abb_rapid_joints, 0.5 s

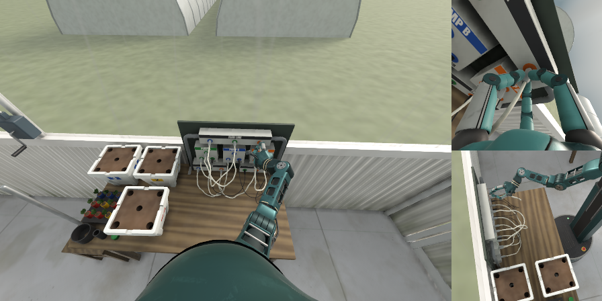R joints 37 31 65 58 -74 1, 681 -255 1100, 96 -14 -22, -1 -87 49, 8, tips 0 -12 151, 10 6 151, -11 6 151. Torso joints 833. Base. Camera 110 -8 1726, 67 -7 -74, -10 -100 0
MoveAbsJ [37.1,31.4,64.6,57.6,-74.4,0.9], vmax, fine, tool0;
g_MoveTo 7.7;
Set_thumb [0.0,-12.4,151.4];
Set_index [10.0,5.8,150.9];
Set_middle [-10.8,6.2,151.5];
Set_torso [832.6];
Set_base [0.0,0.0,0.0];

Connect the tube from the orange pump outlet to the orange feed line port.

MoveAbsJ [36.4,33.5,60.9,57.6,-73.1,0.1], vmax, fine, tool0;
g_MoveTo 49.1;
Set_thumb [0.0,25.5,120.1];
Set_index [-32.0,-18.2,103.9];
Set_middle [31.7,-18.5,102.2];
Set_base [0.1,0.0,0.0];
